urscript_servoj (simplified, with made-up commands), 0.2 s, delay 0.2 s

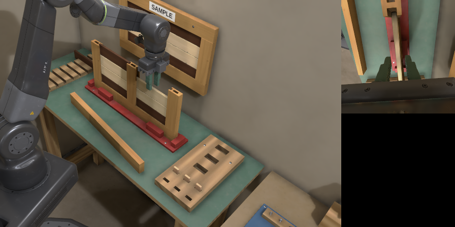R joints 20 34 82 0 65 -91, 509 -234 213, 0 0 -100, 95 -33 0, 28. Torso joints 471. Base. Camera -413 -644 973, 70 25 -66, 40 -91 8
servoj([0.3504, 0.5876, 1.4267, -0.0014, 1.1280, -1.5878])
rq_move(190)
set_torso([0.471])
set_base([0.000, 0.000, 0.0000])

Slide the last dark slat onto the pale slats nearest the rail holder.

servoj([0.2324, 0.4960, 1.3583, -0.0011, 1.2893, -1.4701])
